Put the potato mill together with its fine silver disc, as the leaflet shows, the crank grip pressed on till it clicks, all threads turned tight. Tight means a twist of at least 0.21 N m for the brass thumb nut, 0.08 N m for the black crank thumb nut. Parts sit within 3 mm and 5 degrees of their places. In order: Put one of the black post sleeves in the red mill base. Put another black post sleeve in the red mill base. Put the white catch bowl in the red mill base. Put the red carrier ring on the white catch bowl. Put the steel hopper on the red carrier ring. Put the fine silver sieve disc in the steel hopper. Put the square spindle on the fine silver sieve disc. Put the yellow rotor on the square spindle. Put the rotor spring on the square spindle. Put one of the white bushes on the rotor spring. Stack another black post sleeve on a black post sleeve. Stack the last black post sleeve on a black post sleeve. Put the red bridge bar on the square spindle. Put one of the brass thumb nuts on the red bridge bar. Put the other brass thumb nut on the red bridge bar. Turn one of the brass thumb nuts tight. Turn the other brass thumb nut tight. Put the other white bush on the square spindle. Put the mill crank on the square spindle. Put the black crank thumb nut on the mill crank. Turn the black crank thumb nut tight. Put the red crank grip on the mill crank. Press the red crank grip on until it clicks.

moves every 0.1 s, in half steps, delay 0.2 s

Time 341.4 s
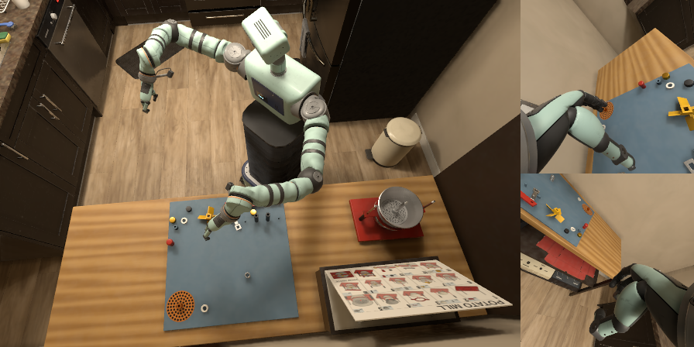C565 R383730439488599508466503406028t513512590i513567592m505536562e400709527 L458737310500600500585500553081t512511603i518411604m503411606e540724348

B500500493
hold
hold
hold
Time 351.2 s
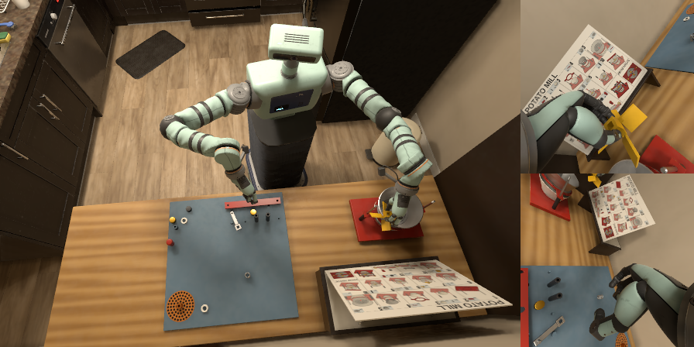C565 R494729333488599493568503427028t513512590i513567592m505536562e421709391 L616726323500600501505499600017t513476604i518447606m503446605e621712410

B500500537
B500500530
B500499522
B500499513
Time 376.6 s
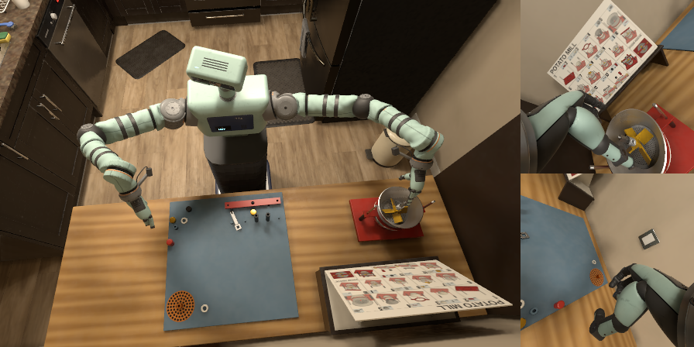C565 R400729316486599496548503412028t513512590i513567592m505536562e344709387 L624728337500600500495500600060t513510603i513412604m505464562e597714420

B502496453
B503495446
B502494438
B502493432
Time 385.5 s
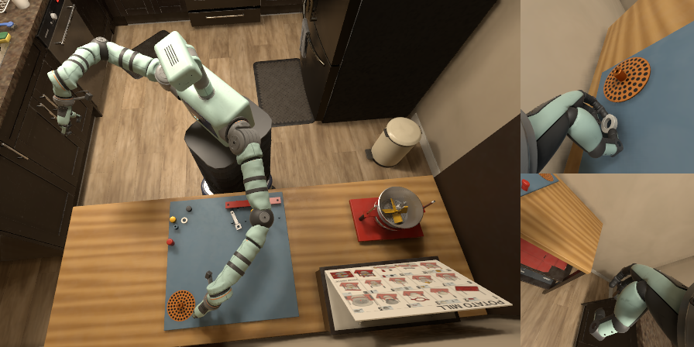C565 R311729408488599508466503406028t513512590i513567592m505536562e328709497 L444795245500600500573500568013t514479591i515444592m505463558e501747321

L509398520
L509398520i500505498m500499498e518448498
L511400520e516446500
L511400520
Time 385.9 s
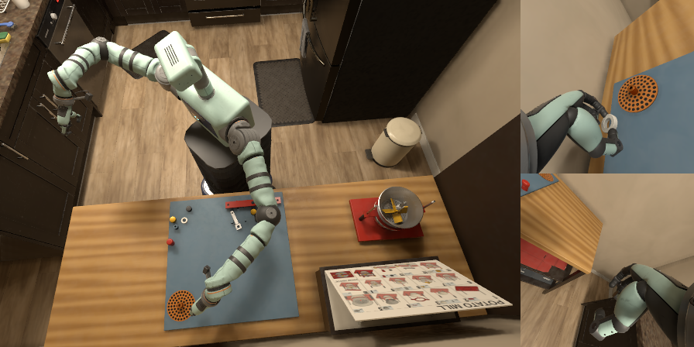C565 R311729408488599508466503406028t513512590i513567592m505536562e328709497 L445775248500600500572500569013t514479591i515444592m505463556e508736322

L511400520
L512398518500498500500
L509400520
L510412518
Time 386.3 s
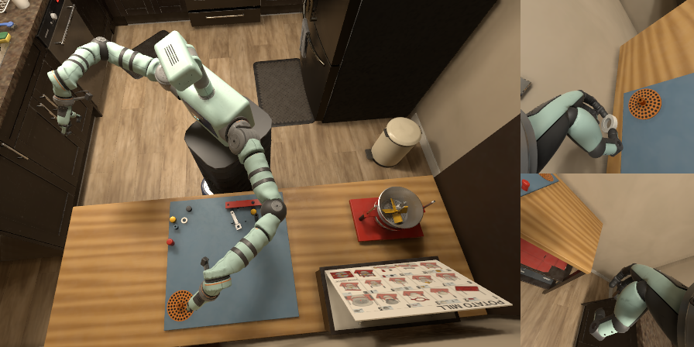C565 R311729408488599508466503406028t513512590i513567592m505536562e328709497 L448750252500600499572500570013t514479591i514444592m505462554e511726323

L508430514
L506456510
hold
L502494502
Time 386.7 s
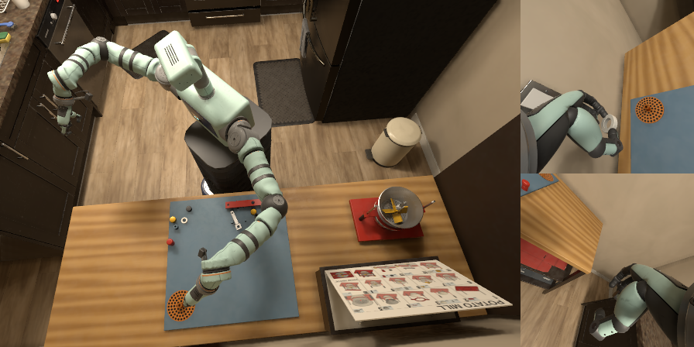C565 R311729408488599508466503406028t513512590i513567592m505536562e328709497 L450736255500600500572500570013t514479591i514444592m505462554e510720323

hold
hold
B499501503
B498502510
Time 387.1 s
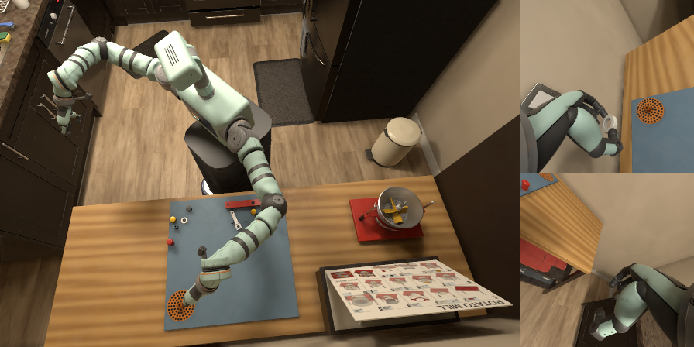C565 R311729408488599508466503406028t513512590i513567592m505536562e328709497 L450735255500600500572500570013t514479591i514444592m505462554e510720323

B496505521
L504498502 B494507531
B492509541
B490511550
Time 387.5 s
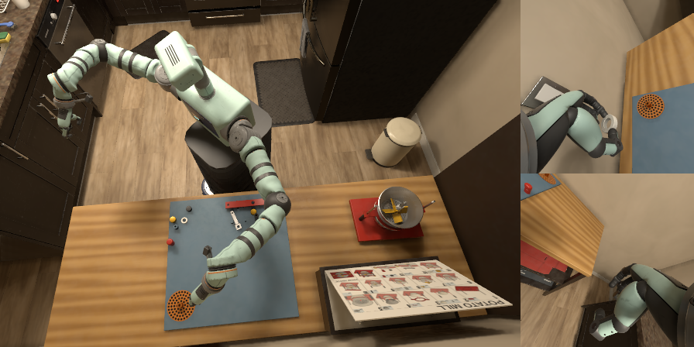C565 R314730402488599507470503405028t513512590i513567592m505536562e327709489 L460735255500600500568500573013t514479591i514444592m505462554e520720326

B488513557
B486515563
B485516570
B484516574
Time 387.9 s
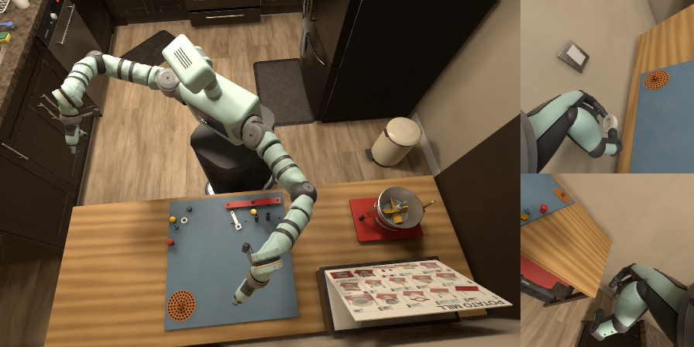C565 R331730380487599505486503401028t513512590i513567592m505536562e330709467 L497735259500600500556500583013t514479591i514444592m505462554e547720340

B484517577
B483517578
B483517578
B484517576
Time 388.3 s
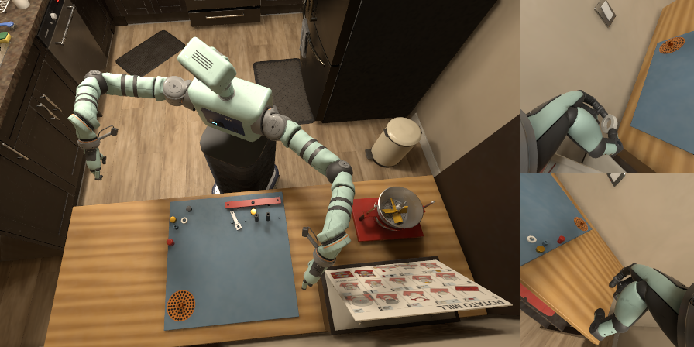C565 R359729354486599502509503400028t513512590i513567592m505536562e339709438 L550735274500600500535500594013t514479591i514444592m505462554e580720365

B485516574
B485515569
B486514563
B488513556
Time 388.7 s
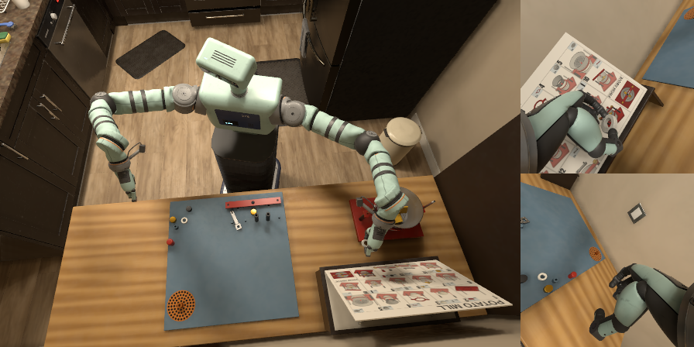C565 R394729336486599499532503405028t513512590i513567592m505536562e353709413 L597736302500600500513500599013t514479591i514444592m505462554e605720396

Lt498498499i501506498 B490511549
B492509540
B494507530
B496505519
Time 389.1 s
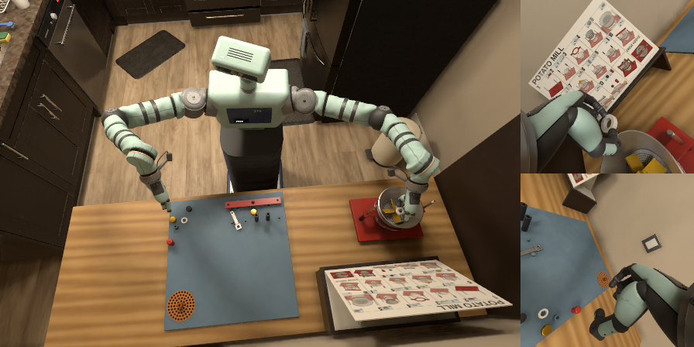C565 R420729328486599496547503412028t513512590i513567592m505536562e367709398 L627735328500600500496500600013t514479591i514444592m505462554e618720420

B498502509
hold
hold
hold
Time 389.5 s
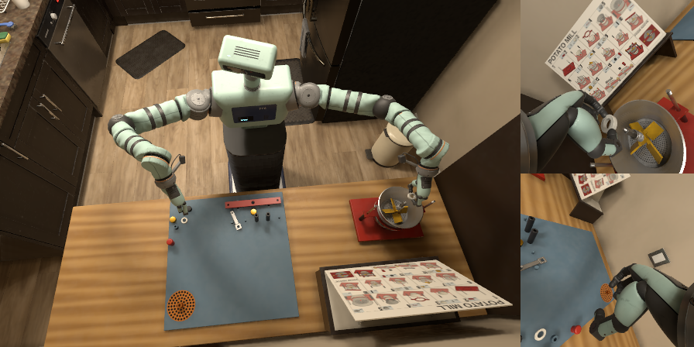C565 R429729326486599496551503414028t513512590i513567592m505536562e370709395 L635736337500600500491500600013t513479591i514444592m505462554e620720426

hold
hold
L500510498
L498522490500502500500
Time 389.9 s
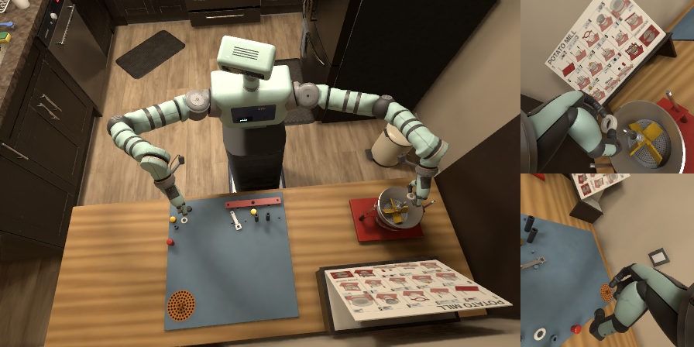C565 R428729326486599496551503414028t513512590i513567592m505536562e370709395 L634735336500600500491500600013t513479591i514444592m505462554e620720426

L498530492
L498532498
L498520504
hold
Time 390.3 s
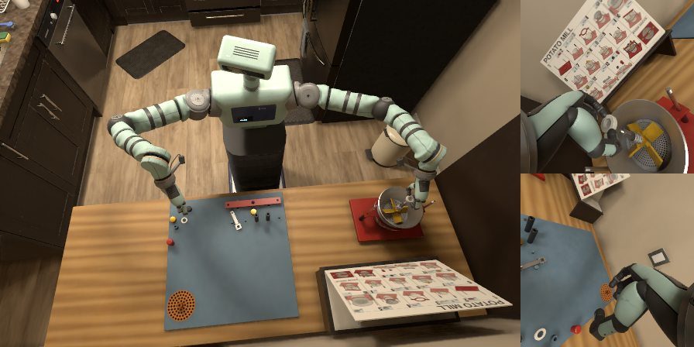C565 R428730326486599496551503414028t513512590i513567592m505536562e370709395 L634742335500600500492500600013t513479591i514444592m505462554e620722426

hold
hold
L500504504
L502510506
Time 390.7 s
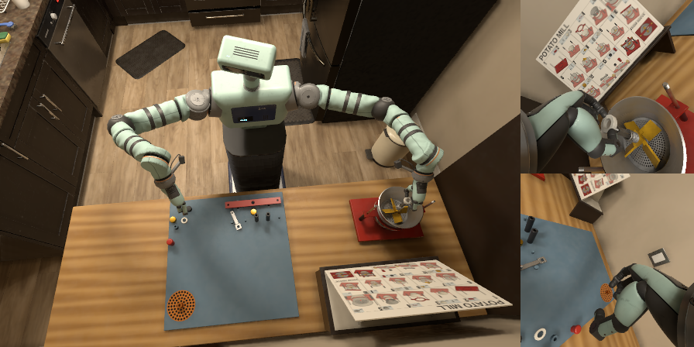C565 R428729326486599496551503414028t513512590i513567592m505536562e370709395 L634743335500600500492500600013t513479591i514444592m505462554e621723426

L502510506
L500506504t500499499i501506497
L500506502
L498506502
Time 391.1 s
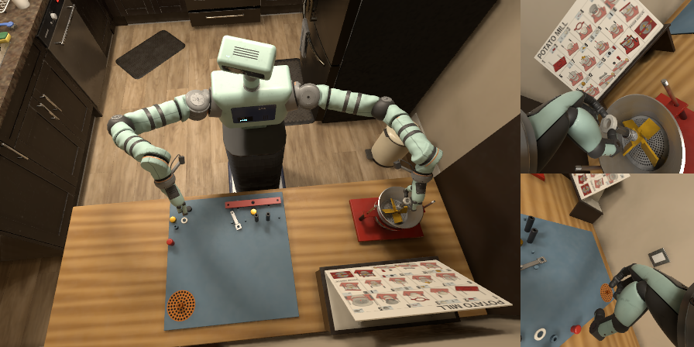C565 R428729326486599496551503414028t513512590i513567592m505536562e370709395 L635746336500600500492500600013t513479591i514444592m505462554e621723428

L498506502
L498506504
L498506504
L500504502
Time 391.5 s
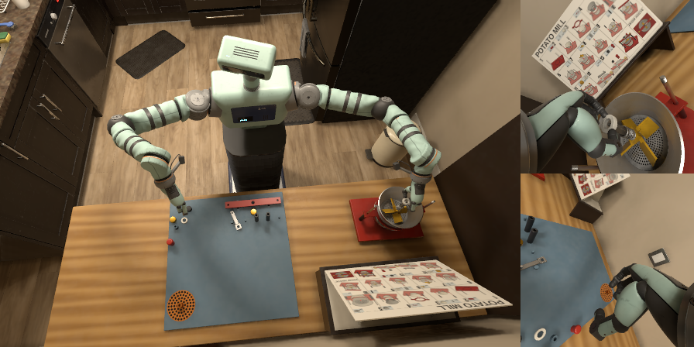C565 R428729326486599496551503414028t513512590i513567592m505536562e370709395 L635748336500600500492500600013t513479591i514444592m505462554e621724428

L500502502
hold
hold
hold
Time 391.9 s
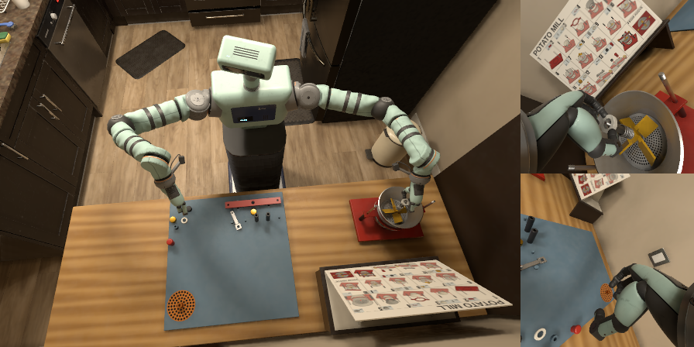C565 R428729326486599496551503414028t513512590i513567592m505536562e370709395 L635749336500600500492500600013t513479591i514444592m505462554e621725428

hold
hold
L498496504
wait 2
L500500504500500508500
L500504502500500518500
L500506502497500526500
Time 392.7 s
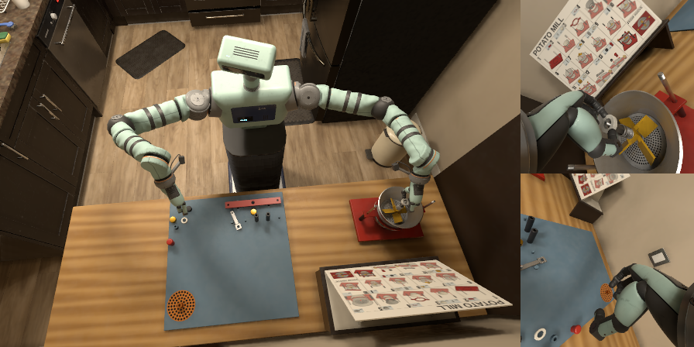C565 R428729326486599496551503414028t513512590i513567592m505536562e370709395 L635749336498600500492500600013t513479591i514444592m505462554e621725428

L502508502497500530500
L502508502497500532500
L500510500497500532500
L500512500497500528500
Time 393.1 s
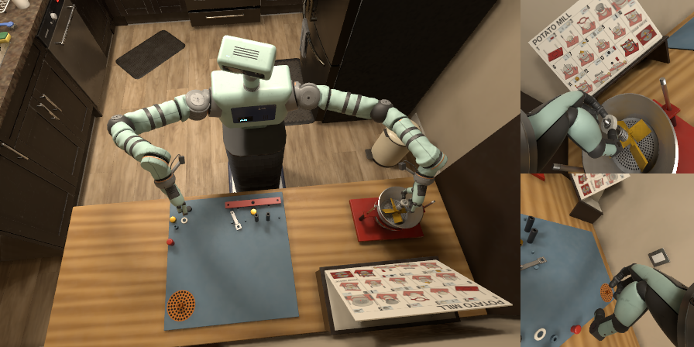C565 R428729326486599496551503414028t513512590i513567592m505536562e370709395 L635752336476597498492500600013t513479591i514444592m505462554e621728426

L500514502497500522500
L500516504500500514500
L498516502
L498508502
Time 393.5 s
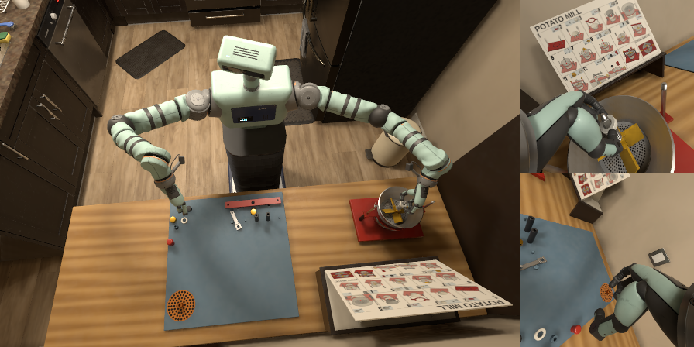C565 R428729326486599496551503414028t513512590i513567592m505536562e370709395 L634755335459591497493500600013t513479591i514444591m505462554e620732424

hold
hold
Li501504499
Lt500499500i500501500
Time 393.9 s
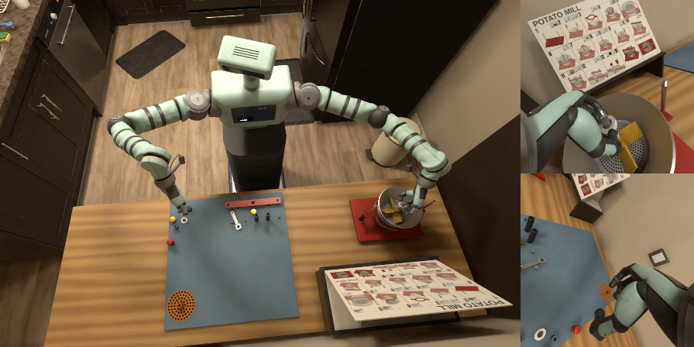C565 R428729326486599496551503414028t513512590i513567592m505536562e370709395 L634757335459591497493500600013t513479591i515445591m505462554e620732424

Lt500501500i500499500
Lt500502500i500499500
Lt500503500i500498500
Lt500503500i500498500
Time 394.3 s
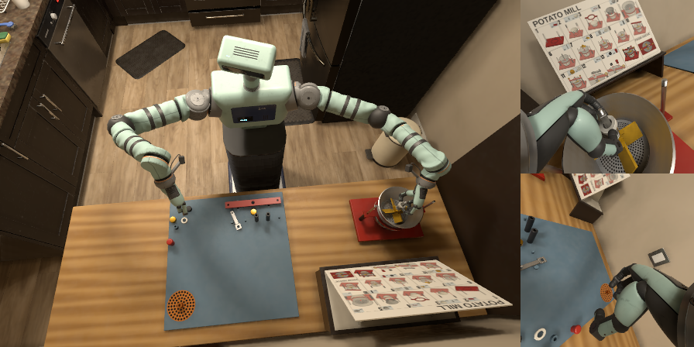C565 R428729326486599496551503414028t513512590i513567592m505536562e370709395 L634757335459591497493500600015t513481591i514443592m505462554e620732424

Lt499505500i499493500m500500501
Lt500505500i499492500m500501504
Lm500501506
Lm500501506
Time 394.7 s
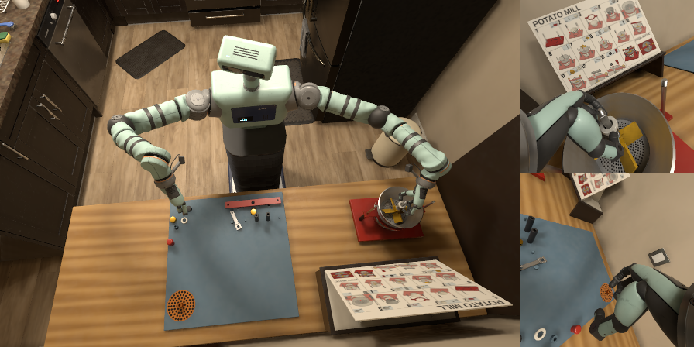C565 R428729326486599496551503414028t513512590i513567592m505536562e370709395 L634757335459591497493500600023t513485591i514437592m505463555e620732424

L500494502m500500504
L508478504
L514458504m500500501
L516438504m500500501
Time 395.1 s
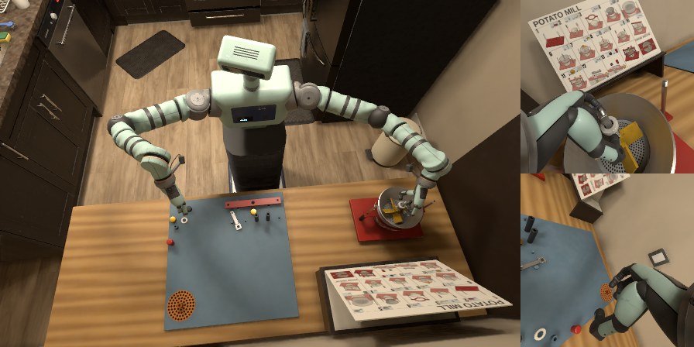C565 R428729326486599496551503414028t513512590i513567592m505536562e370709395 L635755335459591497493500600025t513487591i513434592m505464561e620731423

L514428504
L506432502
L500444502
L498466502
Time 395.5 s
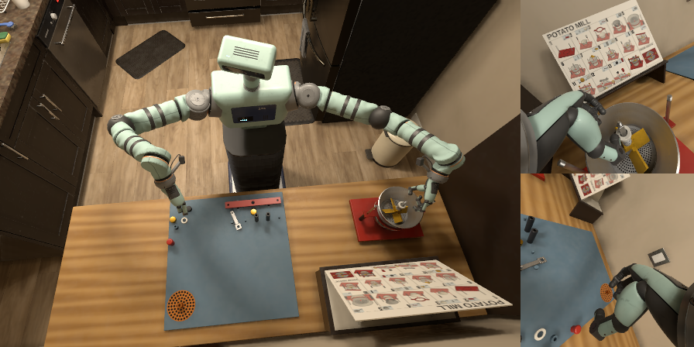C565 R428729326486599496551503414028t513512590i513567592m505536562e370709395 L639741336459591497493500600025t513487591i513434592m505464562e617724417

hold
hold
L498498504
hold
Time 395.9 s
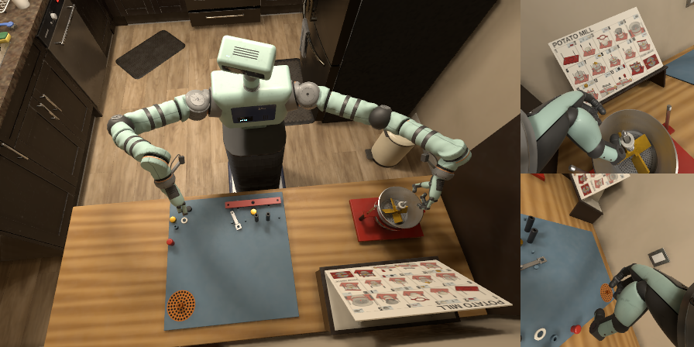C565 R428729326486599496551503414028t513512590i513567592m505536562e370709395 L639737336459591497493500600025t513487591i513434592m505464562e616722416

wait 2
Lt500501503i500497504m500500504
Lt501507510i500490511m499497519
Lt501515512i503482512m498479535
Lt501521509i504481508m499459537
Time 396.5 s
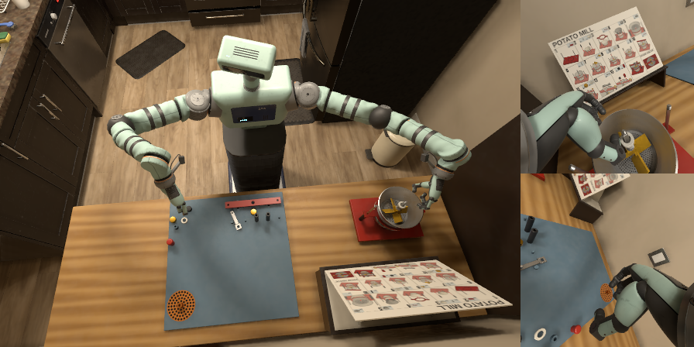C565 R428729326486599496551503414028t513512590i513567592m505536562e370709395 L639738336459591497493500600029t514489595i513430597m505464568e617722416

Lt500516503i504488502m499451523
Lt498509500m500468508
Li501499500m500482500
Lt499502500m500493500
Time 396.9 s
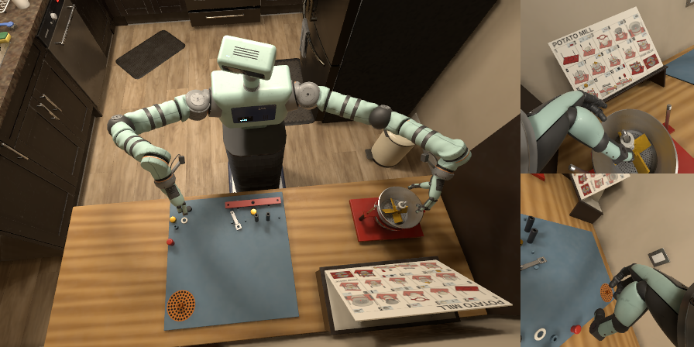C565 R428729326486599496551503414028t513512590i513567592m505536562e370709395 L639738336459591497493500600081t514509604i517411604m503417605e617722416

hold
hold
L474502501500502496500t500494501i500508501m500507500
L446508501498504494500t500489501i500514501m500512500
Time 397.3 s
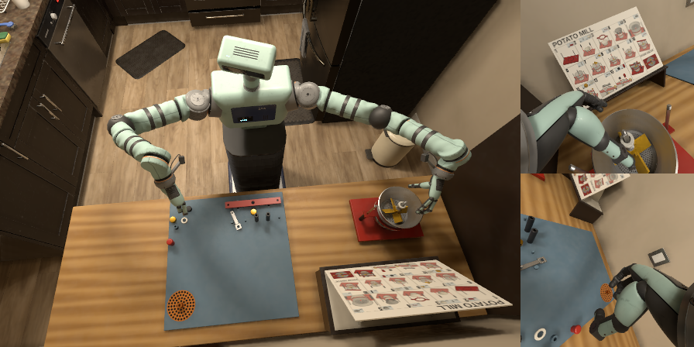C565 R428729326486599496551503414028t513512590i513567592m505536562e370709395 L639738336459591497493500600081t513511603i518411604m503410605e617722416

L422514502498506494500t500487501i500514501m500512500
L404518504498506494500t500488500i500511500m500512500
L396522503500508492500t500491500i500511500m500512500
L394522501500510492500t500492500i500511500m500512500
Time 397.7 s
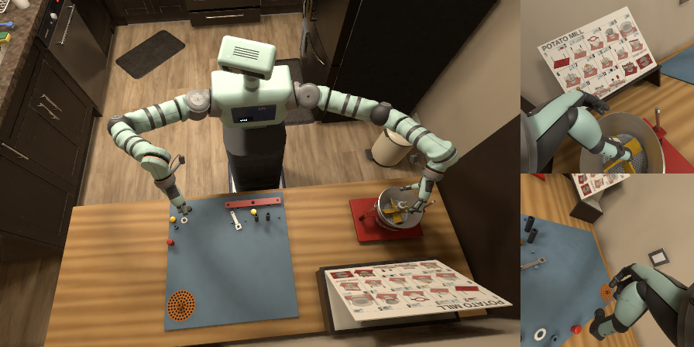C565 R428729326486599496551503414028t513512590i513567592m505536562e370709395 L626741335464593498496501600063t513499605i518425606m503422605e621726426

L394522499498508492500t500489500i500506500m500511500
L394520501498508492500t500490500i500505500m500505500
L394520501498510492500t500496500i500503500m500504500
L396520501498508492500t500497500
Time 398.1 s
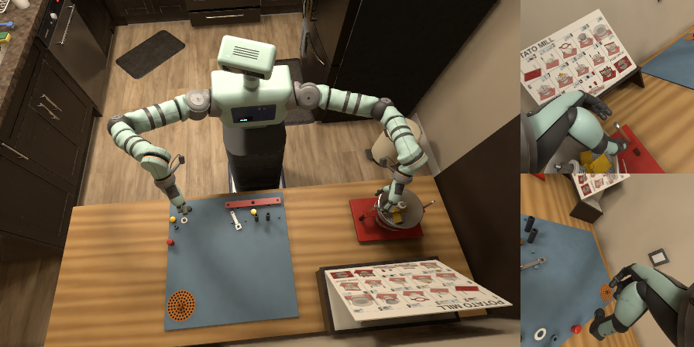C565 R428729326486599496551503414028t513512590i513567592m505536562e370709395 L603746335470596499502501600039t513488605i517436606m504436605e621727429

L396522501498508492500i500503500m500502500
L394520501498508492500t500494499i500505499m500503499
L396520501498508492500t500499500i500501500m500501500
L396520499498510492500i500499500m500499500
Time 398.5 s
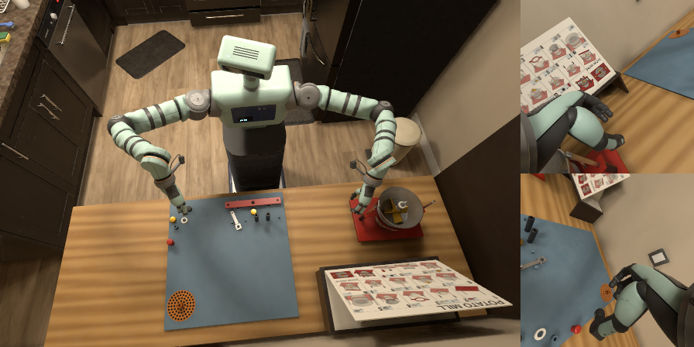C565 R428729326486599496551503414028t513512590i513567592m505536562e370709395 L577752335478598500509502600030t513483604i517440605m504439605e620729423

L398520499500510492500t500501500m500499500
L398522501500508492500
L398522501498508492500
L396520501498508492500
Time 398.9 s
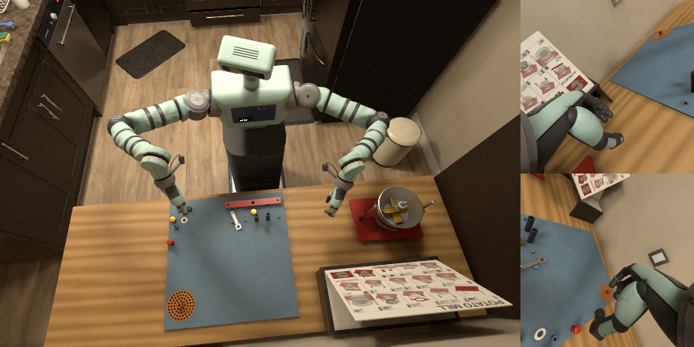C565 R428729326486599496551503414028t513512590i513567592m505536562e370709395 L558757334484599501515501599030t513482604i517440605m504439605e614733411

L398520501498508492500
L398522501498508492500
L398522501498508492500
L398520501498508492500
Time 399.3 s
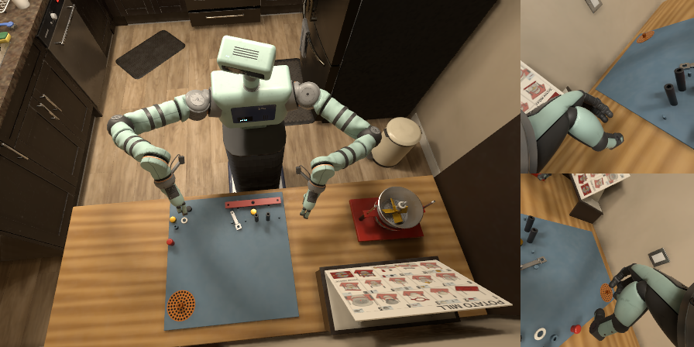C565 R428729326486599496551503414028t513512590i513567592m505536562e370709395 L532763334492600501521501598030t513482604i517439605m504439605e602736396

L400520501498508492500
L406522502498508492500
L434524502498506494500
L464524503
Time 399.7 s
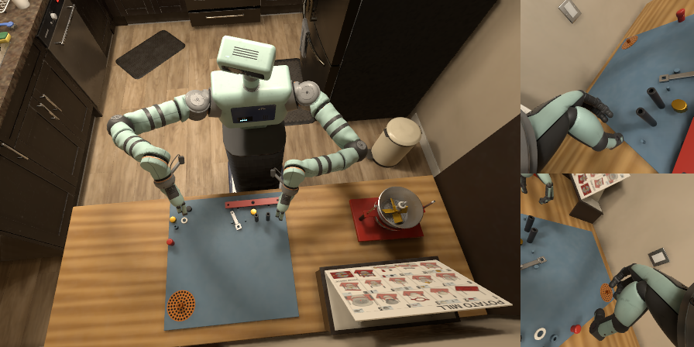C565 R428730326486599496551503414028t513512590i513567592m505536562e370709395 L510769334499600500527500596030t513482604i517439605m504439605e586738383

L488514504500502500500
L500502504
hold
hold
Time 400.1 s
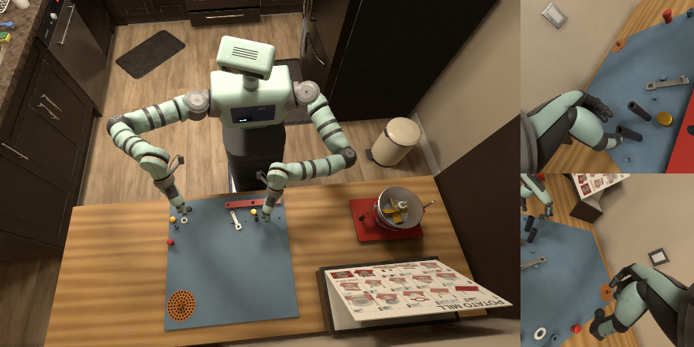C565 R428729326486599496551503414028t513512590i513567592m505536562e370709395 L505773334501600500529500596030t513482604i517439605m504439605e582740381

hold
hold
L504498500
hold
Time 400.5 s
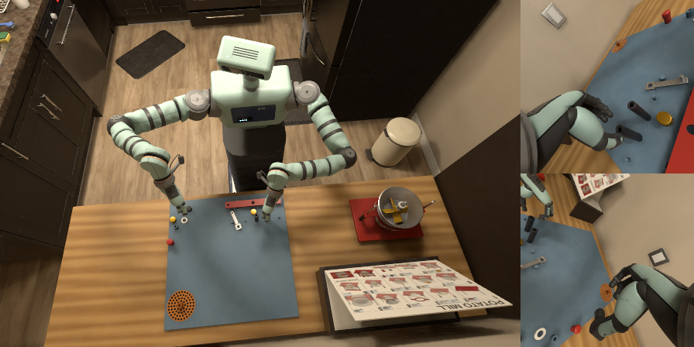C565 R427730326487599496551503414028t513512590i513567592m505536562e370709395 L505773334500600500529500596030t513482604i517439605m504439605e582740381

L504496502
hold
hold
hold
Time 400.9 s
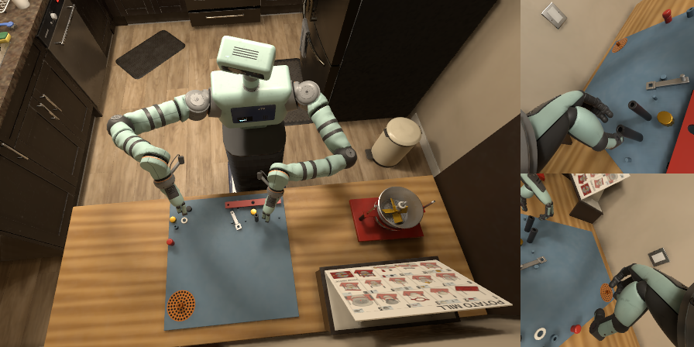C565 R428729326486599496551503414028t513512590i513567592m505536562e370709395 L505773334500600500529500596030t513482604i517439605m504439605e582740381

L502508502
L502520504
L502528504
L502530504
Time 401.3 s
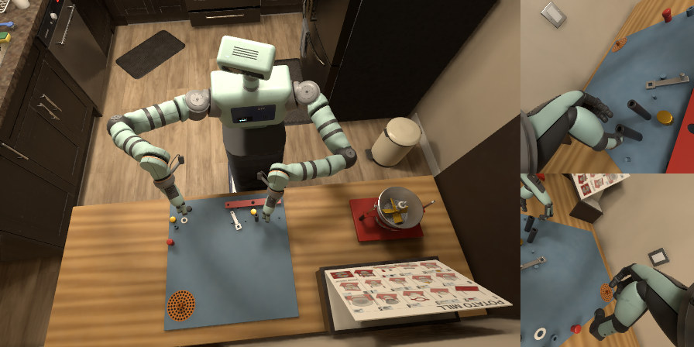C565 R427730326487599496551503414028t513512590i513567592m505536562e370709395 L505776334500600500529500596030t513482604i517439605m504439605e582742382

L502524502
L502518502
L502508504
hold
